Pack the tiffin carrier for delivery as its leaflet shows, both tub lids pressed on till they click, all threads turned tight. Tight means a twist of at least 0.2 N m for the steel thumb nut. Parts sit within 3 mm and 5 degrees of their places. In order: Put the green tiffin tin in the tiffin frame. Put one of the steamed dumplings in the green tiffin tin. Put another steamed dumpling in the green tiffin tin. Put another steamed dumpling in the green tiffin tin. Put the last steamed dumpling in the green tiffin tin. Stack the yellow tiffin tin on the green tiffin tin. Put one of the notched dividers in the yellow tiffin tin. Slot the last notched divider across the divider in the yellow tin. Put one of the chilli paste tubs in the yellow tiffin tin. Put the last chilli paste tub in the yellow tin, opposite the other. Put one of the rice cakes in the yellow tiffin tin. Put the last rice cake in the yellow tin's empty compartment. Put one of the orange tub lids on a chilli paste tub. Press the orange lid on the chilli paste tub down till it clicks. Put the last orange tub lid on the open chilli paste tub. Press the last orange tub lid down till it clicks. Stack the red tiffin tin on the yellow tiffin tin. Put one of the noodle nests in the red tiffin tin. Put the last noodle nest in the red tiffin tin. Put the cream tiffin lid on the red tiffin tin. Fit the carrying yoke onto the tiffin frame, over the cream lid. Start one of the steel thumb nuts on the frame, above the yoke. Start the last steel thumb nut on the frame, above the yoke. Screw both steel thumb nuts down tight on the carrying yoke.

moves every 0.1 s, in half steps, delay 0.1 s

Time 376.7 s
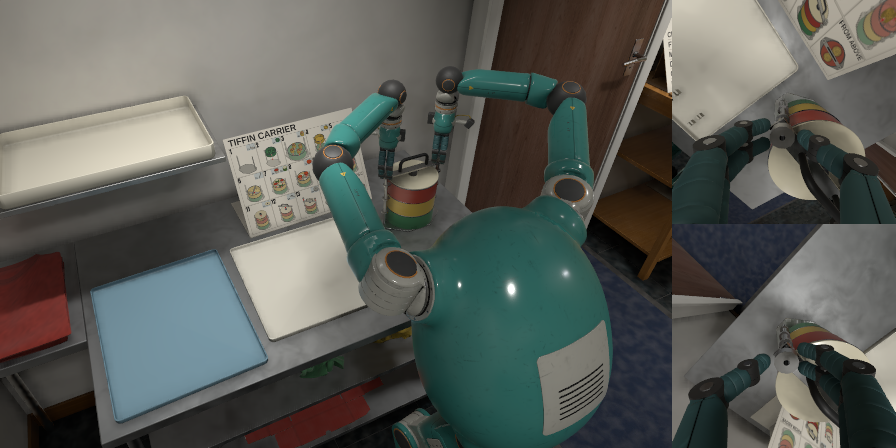C540 R576712577501600499472499404029t500477645i512523647m488523647e646657552 L535714558500600499525501597029t500524645i512477647m488477646e497667494

R500452500t500499500i500501500 L499448497t500501500i500499500m500499500
R504452499 L496450492
R513466498500498500500t500497500i500503500m500503500 L489466483500502500500t500503500i500497500m500497500
R534482495500492500500 L473480463500506500500
R554490491500486500500t500496500i500504500m500504500 L457486441500508500500t500504500i500496500m500496500
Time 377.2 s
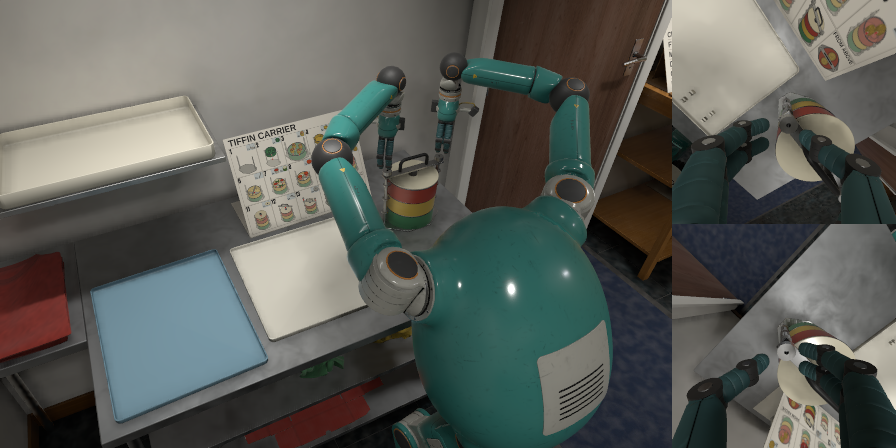C540 R579702577500600499473499404032t500475645i512524647m488524647e646654551 L533703555500600500526500597033t500526645i512476647m488476646e497661493

R567494489500482500500t500496500i500504500m500504500 L446488424500510500500t500504500i500496500m500496500e413478445
R572496487500480500500t500496500i500504500m500504500e567498472 L440490416500512500500t500504500i500496500m500496500e412478436
R577496486500478500500t500496500i500504500m500504500 L438494411498512499500t500504500i500495500m500496500e414494430
R575494486500478500500t500496501i500504500m500504500 L439496413498514499500t500504500m500496500e423500429
R572498487500478500500t500495501i500505500m500505500 L439498418498514499500t500505500i500495500m500495500
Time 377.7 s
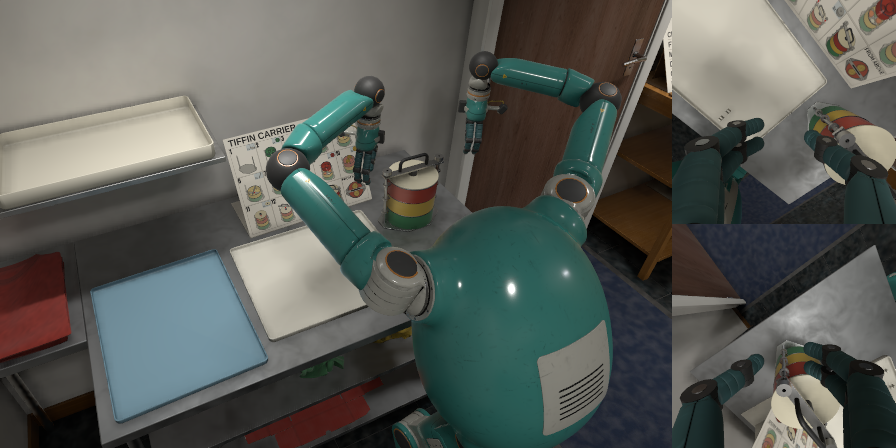C540 R598700573500600500492500400044t500469645i512530647m488530647e663654544 L517700534500600501536499593045t500532645i512470647m488470646e473658478

R568498487500480500500t500496500 L443500421498514499500
R565498489500480500500t500495500i500505500m500505500 L446500422498514499500t500505500i500495500m500495500
R563498490500480500500 L447500427497512501500m500496500
R556498492501484498500t500497500i500504500m500504500 L457498441499508502500t500503500i500496500m500496500
R545500492501488498500 L470500458500506500500
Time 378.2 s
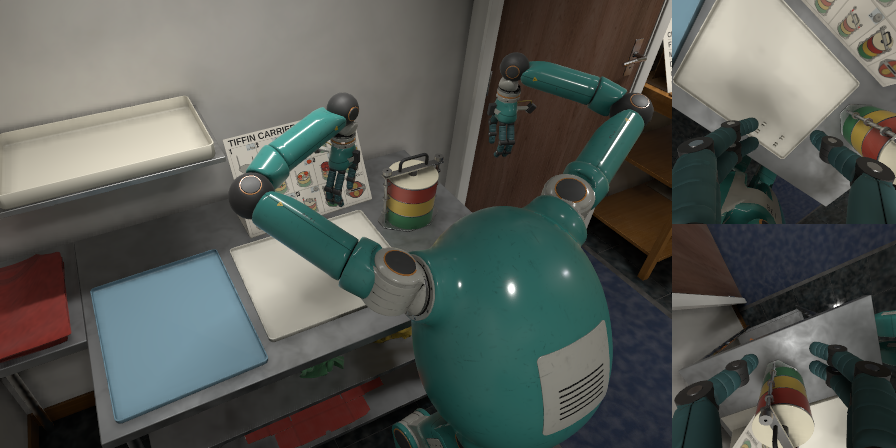C540 R616700569500600500511501401056t500463646i512536647m488536647e678657534 L502700513500600501547500588057t500538645i512464647m488464646e456659458

R523500495 L484500480498504499500
R506500500498498499500t500499500 L496500494
hold
hold
hold
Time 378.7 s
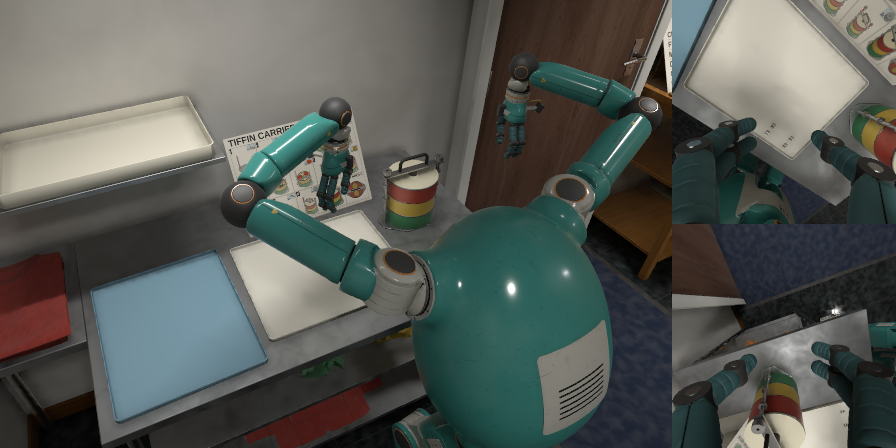C540 R621700568500600500515500401059t500461646i512538647m488538647e682657530 L499700509500600500549500587059t500539645i512462647m488462646e453660451

hold
hold
hold
hold
hold
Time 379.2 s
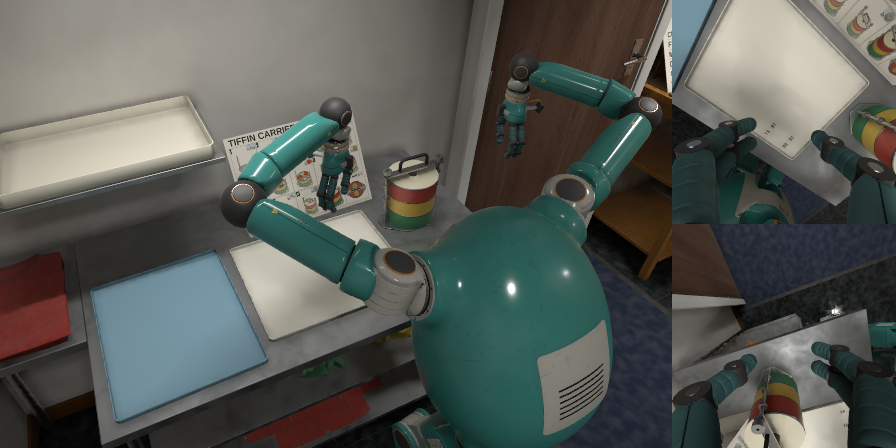C540 R621700568500600500515500401060t500461646i512538647m488538647e682657530 L499700509500600500549500587059t500539645i512462647m488462646e453660452

hold
hold
hold
hold
hold
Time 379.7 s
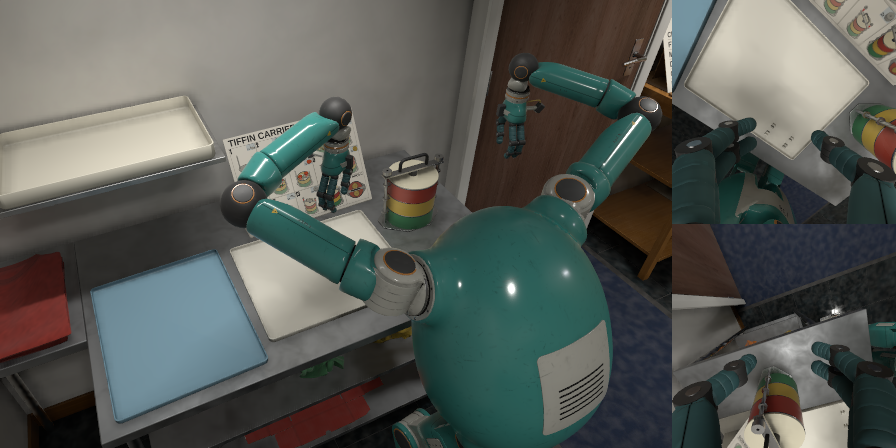C540 R621700568500600500515500401060t500461646i512538647m488538647e682657530 L499700509500600500549500587059t500539645i512462647m488462646e453660452

done
